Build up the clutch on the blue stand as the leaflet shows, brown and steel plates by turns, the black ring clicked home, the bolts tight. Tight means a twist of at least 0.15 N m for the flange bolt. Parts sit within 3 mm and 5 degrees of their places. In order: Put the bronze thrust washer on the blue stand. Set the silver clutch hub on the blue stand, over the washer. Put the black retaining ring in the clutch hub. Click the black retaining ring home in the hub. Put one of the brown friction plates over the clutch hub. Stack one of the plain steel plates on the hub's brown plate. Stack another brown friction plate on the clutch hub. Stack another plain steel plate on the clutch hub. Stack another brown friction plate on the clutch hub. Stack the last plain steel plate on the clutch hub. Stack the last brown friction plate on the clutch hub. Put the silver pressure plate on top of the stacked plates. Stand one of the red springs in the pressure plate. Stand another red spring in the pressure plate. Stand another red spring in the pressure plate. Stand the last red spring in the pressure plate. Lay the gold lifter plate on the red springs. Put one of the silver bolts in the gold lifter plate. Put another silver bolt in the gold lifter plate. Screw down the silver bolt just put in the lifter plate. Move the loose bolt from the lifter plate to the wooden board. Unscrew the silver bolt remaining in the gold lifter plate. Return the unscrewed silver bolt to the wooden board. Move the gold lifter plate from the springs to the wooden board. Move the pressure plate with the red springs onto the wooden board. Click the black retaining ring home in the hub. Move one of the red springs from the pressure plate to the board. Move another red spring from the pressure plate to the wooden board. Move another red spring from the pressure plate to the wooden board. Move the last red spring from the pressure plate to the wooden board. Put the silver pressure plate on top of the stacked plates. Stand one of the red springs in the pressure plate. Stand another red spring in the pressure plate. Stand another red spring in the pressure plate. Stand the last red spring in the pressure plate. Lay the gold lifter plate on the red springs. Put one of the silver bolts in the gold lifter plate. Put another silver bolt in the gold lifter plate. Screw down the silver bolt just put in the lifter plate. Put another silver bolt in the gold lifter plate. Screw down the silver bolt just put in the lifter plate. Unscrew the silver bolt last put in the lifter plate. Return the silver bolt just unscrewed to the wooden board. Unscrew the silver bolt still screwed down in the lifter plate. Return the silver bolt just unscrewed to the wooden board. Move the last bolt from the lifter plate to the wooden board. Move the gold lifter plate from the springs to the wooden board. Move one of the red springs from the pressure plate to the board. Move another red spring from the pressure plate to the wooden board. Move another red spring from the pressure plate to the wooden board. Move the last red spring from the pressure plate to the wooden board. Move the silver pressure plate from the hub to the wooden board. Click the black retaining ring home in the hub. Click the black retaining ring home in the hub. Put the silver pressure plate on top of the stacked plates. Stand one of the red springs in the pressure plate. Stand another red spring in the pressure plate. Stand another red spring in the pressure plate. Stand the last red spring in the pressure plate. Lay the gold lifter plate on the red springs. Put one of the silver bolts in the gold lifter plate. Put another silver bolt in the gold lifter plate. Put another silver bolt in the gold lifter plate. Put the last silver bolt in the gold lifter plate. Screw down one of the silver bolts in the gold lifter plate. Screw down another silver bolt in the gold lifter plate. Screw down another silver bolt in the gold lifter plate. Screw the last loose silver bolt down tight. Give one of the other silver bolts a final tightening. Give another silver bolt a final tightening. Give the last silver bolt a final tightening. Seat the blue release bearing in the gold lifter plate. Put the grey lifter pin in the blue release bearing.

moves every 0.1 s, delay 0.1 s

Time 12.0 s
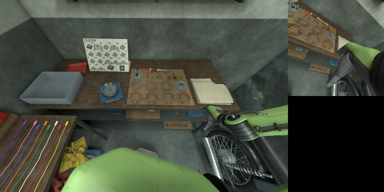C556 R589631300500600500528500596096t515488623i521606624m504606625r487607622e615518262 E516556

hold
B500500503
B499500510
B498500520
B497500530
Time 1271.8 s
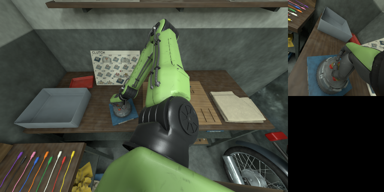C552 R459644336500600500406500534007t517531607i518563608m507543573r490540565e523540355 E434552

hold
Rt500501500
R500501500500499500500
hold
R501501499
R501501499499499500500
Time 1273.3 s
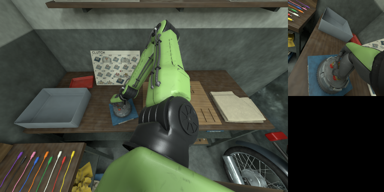C552 R460644336500600499405501533000t517535607i518557609m507543574r490540566e524541355 E434552

Rt500498499i500499499
Rt501500498i501497497m500500499r500500499
Rt501502498i501497497m500500497r500500497
Ri501495498
Rt500504499i501495498m500500497r500500497
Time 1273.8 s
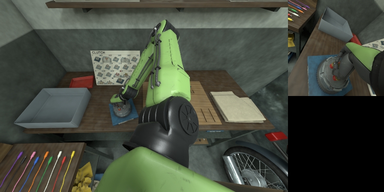C552 R460644336500600499405501533000t518535606i519555608m507544573r490540565e524541355 E434552

Rm500500497r500500497
Rt500504498i501495497m500500497
Rm500500497r500500497
Rm500500497r500500497
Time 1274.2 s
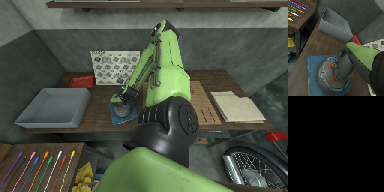C552 R460644336500600499405501533000t518535606i519555608m507544569r490540561e524541355 E434552

hold
Rm500500497r500501498
hold
hold
Rm500501498r500501499
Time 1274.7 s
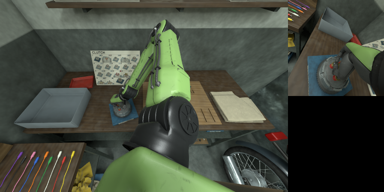C552 R460644336500600499405501533000t518535606i519555608m507544564r490541557e524540355 E434552

hold
hold
Rr499501499
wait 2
Rt500503499i500499499m500500501r501499501
Rt500498500i500504500m500500502r501499503
Rt499498500i501505500m500500503
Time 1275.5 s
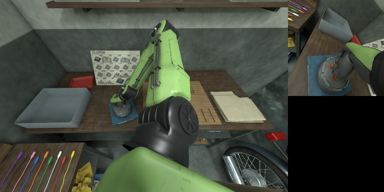C552 R460644336500600499405501533000t518535606i519556608m507545563r490542556e524540355 E434552

Rt496498500i504503500m500500503r500500503
Rt493500500i507500500
Rt492501500i508497500m500500502r500499502
Rt494502500i504496500
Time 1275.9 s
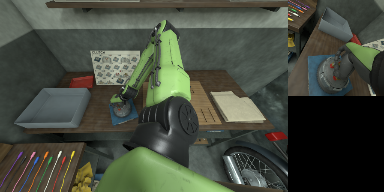C552 R460644336500600499405501532003t513534606i525559608m507545566r490542560e524541355 E434552

Rt499504500i500495500m500500502
Rt503506499i497493498r500500501
Rt505508498i496492497
Rt505505499i496495498r500500501
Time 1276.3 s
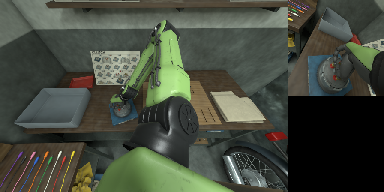C552 R460644336500600499405501533000t511537606i526553608m507545569r490541561e524541355 E434552

Rt505504498
hold
Rt505504497m500500501
Rt505504497i497495496
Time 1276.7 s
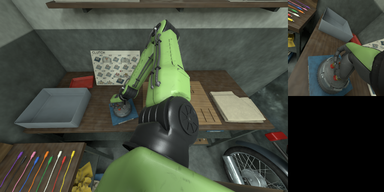C552 R460644336500600499405500532000t513537606i524554609m507545569r490541562e524541355 E434552

Rt505505497i496495496r500500501
Rt505505497
Rt504505497i498495497
hold
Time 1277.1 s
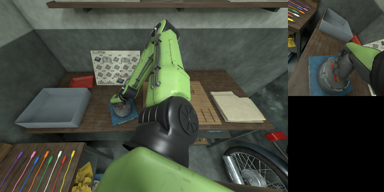C552 R460644336500600499405501532000t518535606i520555608m507545570r490541563e525541355 E434552

Rt501499500i499501500
Rt501498500i499504500
Rt500497500i499505500
Rt497498500i501504500
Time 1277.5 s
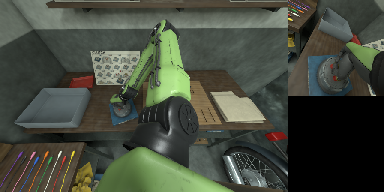C552 R460644336500600500405501532001t520534606i518557608m507545570r490541563e524540355 E434552

Rt493499500i506501500
Rt490501500i509498500
Rt490502500i507496500
Rt495503499i503495499
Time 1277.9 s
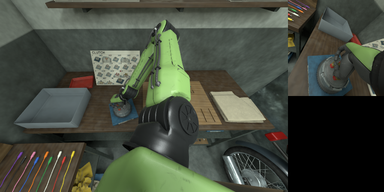C552 R460644336500600499405501533003t512534606i526558608m507545570r490541563e524541355 E434552

Rt501505499i498494498
Rt505507498i496492497
Rt506506499i496494498
hold
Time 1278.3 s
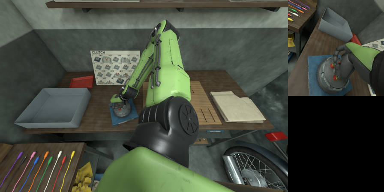C552 R460644336500600499405501533000t511537606i526553608m507545570r490541563e524541355 E434552

hold
Rt505504497i497495497
R500501500t505504497i496495497
Rt506505497
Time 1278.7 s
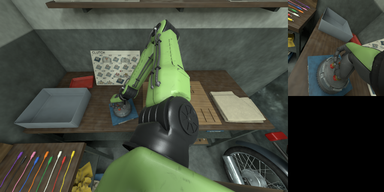C552 R460644336500600499405500532000t513536607i524554608m507545570r490541563e524540355 E434552

Rt505505497i496495497
Rt505506497
Rt505506497
Rt503500499i500500499
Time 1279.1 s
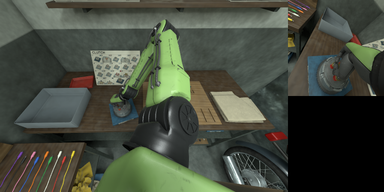C552 R460644336500600499405500532000t517535607i519555609m507545570r490541563e524540355 E434552

Rt503499499i500503499
Rt502498499i499505500
Rt499498499i500504500
Rt495499500i504502500
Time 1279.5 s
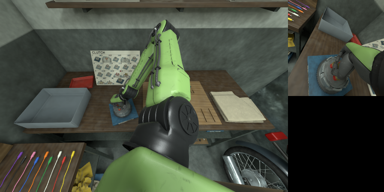C552 R460644336500600499405501533003t520534606i518559608m507545570r490541563e524541355 E434552

Rt491500500i508499500
Rt489502500i508497500
Rt493502500i505496500
Rt499504500i500494499
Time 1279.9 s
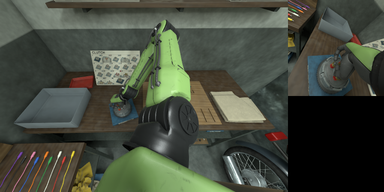C552 R460644336500600499405501533002t510534605i527558608m507545570r490541563e524541355 E434552

Rt504507499i497492498
Rt505508498i495492497
Rt505505499i497495498
hold
Rt505504498i497496497
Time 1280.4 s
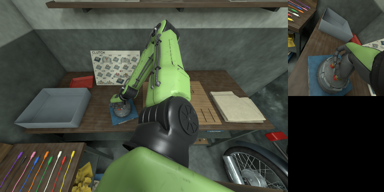C552 R460644336500600499405501533000t512537606i525553608m507545570r490541563e524541355 E434552

Rt505504497i496496497
Rt506504497
Rt505504497i496496497
Rt505505497
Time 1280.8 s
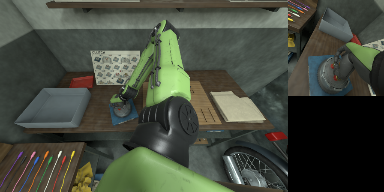C552 R460644336500600499405501532000t516536606i523554608m507545570r490541563e524541355 E434552

hold
Rt503505497
Rt501498500i499502500
Rt500497500i498505500
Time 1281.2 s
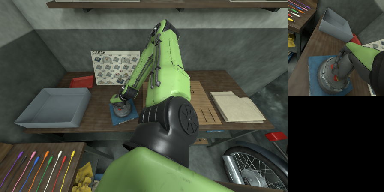C552 R460644336500600499405501532000t520536606i520554608m507545570r490541563e524540355 E434552

Rt499496500
Rt496498500i502503500
Rt492500500i506500500
Rt489501500i509497500
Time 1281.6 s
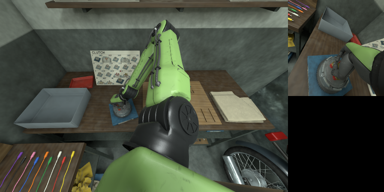C552 R460644336500600499405501533004t518533606i520559608m507545570r490541563e524541355 E434552

Rt492502500
Rt497503500i503495499
Rt502506499i498494498
Rt504508498i495492497
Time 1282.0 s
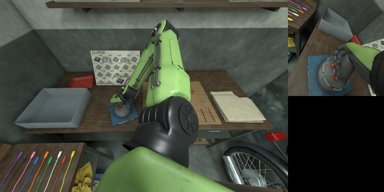C552 R460644336500600499405501533000t510535606i527555608m507545570r490541563e524541355 E434552

Rt505506499
Rt505504499
Ri497495497
Rt505504497i496495497
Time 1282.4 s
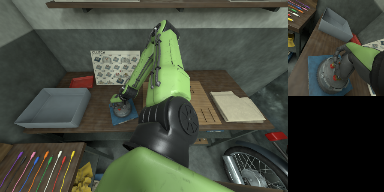C552 R460644336500600499405500532000t512537607i525553608m507545570r490541563e524541355 E434552

Rt506504497
Ri496495497
Rt506505497
hold
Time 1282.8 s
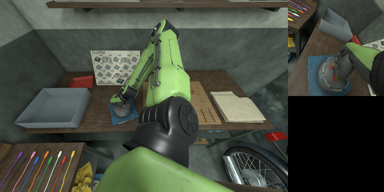C552 R460644336500600499405501532000t515535607i520555609m507545570r490541563e524540355 E434552

Rt505506497
Rt502500499i499500499
Rt502499499i499504500
Rt502498499i499505500
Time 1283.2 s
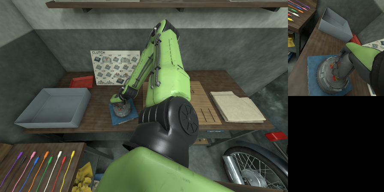C552 R460644336500600499405500532000t519535606i519555608m507545570r490541563e524540355 E434552

Rt499498500i501504500
Rt494499500i505501500
Rt490501500i508498500
Rt490502500i508497500
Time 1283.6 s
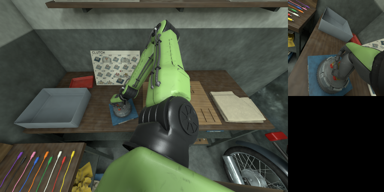C552 R460644336500600499405501533004t516533606i521559608m507545570r490541563e524541355 E434552

Rt494502500i504496499
Rt500505500i499494499
Rt504507499i496492498
Rt505508498i495492498
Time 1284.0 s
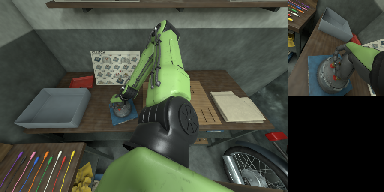C552 R460644336500600499405501533000t510536606i526554608m507545570r490541563e524541355 E434552

Rt505504499i497495498
Rt505504498
Rt505504497i497496496
Rt505504497
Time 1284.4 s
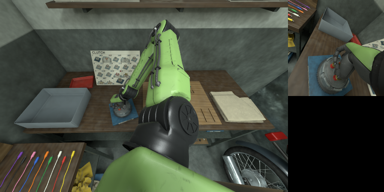C552 R460644336500600499405500532000t513537607i525553609m507545570r490541563e524541355 E434552

Rt505504497i496496496
Rt505504497
Rt505505497i497495497
hold
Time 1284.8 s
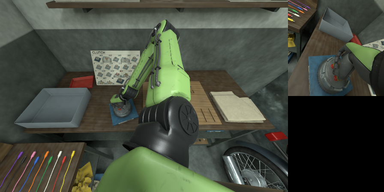C552 R460644335500600499405501532000t517536606i521554608m507545570r490541563e524541355 E434552

hold
Rt501498500i499503500
Rt500497500i499505500
Rt499496500
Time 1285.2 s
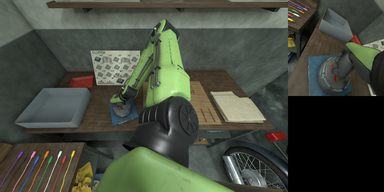C552 R460644336500600499405501532000t520536606i519556608m507545570r490541563e524540355 E434552

Rt495498500i503503500
Rt491500500i507500500
Rt489502500i509497500
Rt493502500i506496500
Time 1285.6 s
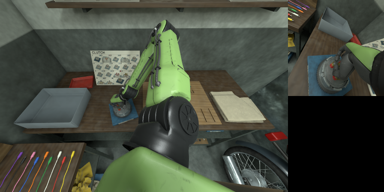C552 R460644336500600499405501533004t514533606i523559608m507545570r490541563e524541355 E434552

Rt498504499i501495499
Rt503506499i497493498
Rt505508498i496492497
Rt505505499
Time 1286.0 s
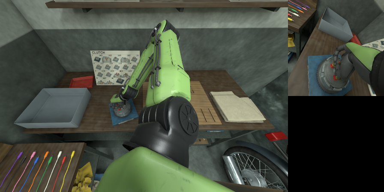C552 R460644336500600499405501533000t511537606i526553608m507545570r490541563e524541355 E434552

hold
Ri496495497
Rt504504498
hold
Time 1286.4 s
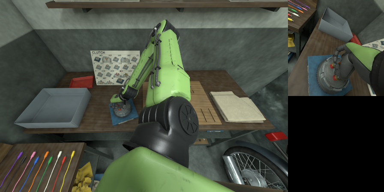C552 R460644336500600499405500532000t512537607i525553608m507545570r490541563e524541355 E434552

Rt504505497i497495497
Rt504505497
hold
Rt504505497i498495497
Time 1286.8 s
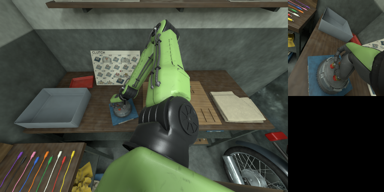C552 R460644336500600499405501532000t513536607i523554609m507545570r490541563e524540355 E434552

Rt500499499i500501499
Rt499498499i502503499
Rt498498500i503504500
Rt497498500i503503500
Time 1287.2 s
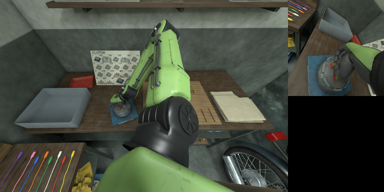C552 R460644336500600499405501533000t513535606i524556608m507545570r490541563e524541355 E434552

Rt497500500i503500500
Rt496501500
hold
Rt499502500i499497500
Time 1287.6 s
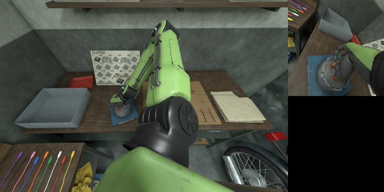C552 R460644336500600499405501533001t509535606i528557608m507545570r490541563e524541355 E434552

Rt502504499i497494499
Rt505507498i496492498
Rt505506499i496494498
hold
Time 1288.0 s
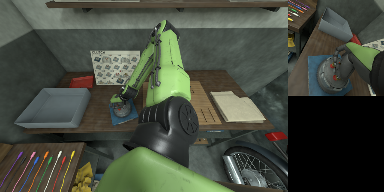C552 R460644336500600499405501533000t511537606i526552608m507545570r490541563e524541355 E434552

hold
hold
Rt503504498
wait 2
Rt503504498
hold
Rt502505498
Rt500502498i500498498
Rt497499499i502502499
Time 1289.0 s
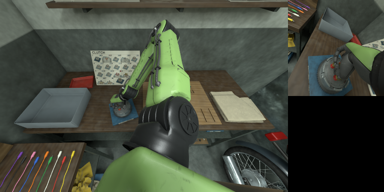C552 R460644336500600499405501532000t513537607i524553609m507545570r490541563e524541355 E434552

Rt496497499i503504499
Rt498497500i501505500
Rt502497500i497504500
Rt506497500i495503500
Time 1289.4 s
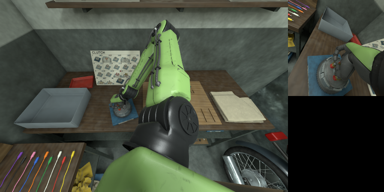C552 R460644336500600499405501533001t510535606i527557608m507545570r490541563e524541355 E434552

Rt507498500i494502500
Rt499500500i501500500
Rt500500501i499502501m500499503r500499502
Rt501499501i497503500m499499505r500499503
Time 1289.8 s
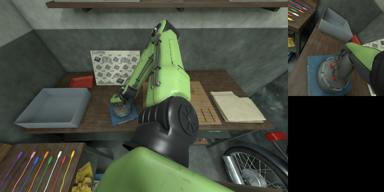C552 R460644336500600499405501533003t515533606i523559608m507545570r490541563e524541355 E434552

Rt503501501i495499500
Rt502505500i497495500
Rt501505500r500500501
Ri501495500
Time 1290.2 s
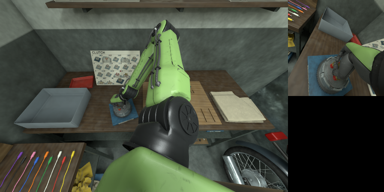C552 R460644336500600499405501533000t517535607i518558608m506543574r490540566e524541355 E434552

Rt500497500
Rt501500499i501497498m500500499r500500499
Rt501502498i501496497m500500497r500500497
hold
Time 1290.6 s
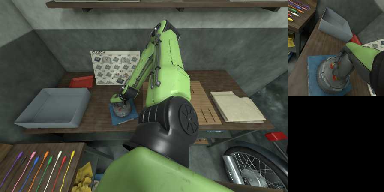C552 R460644336500600499405501533000t517535606i519556608m506543574r490540566e524541355 E434552

Rt500504498i500496498m501500497r500500497
Rm501500497r500500497
Rm500500497r500500497
Ri501495498m500500497r500500497
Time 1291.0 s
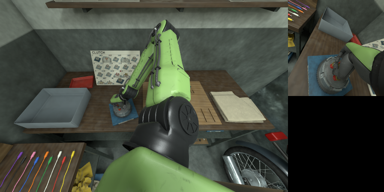C552 R460644336500600499405501532000t517535606i519556608m507544570r490540562e524541355 E434552

hold
Rm500500497r500501498
hold
hold
Rm500501498r500501499
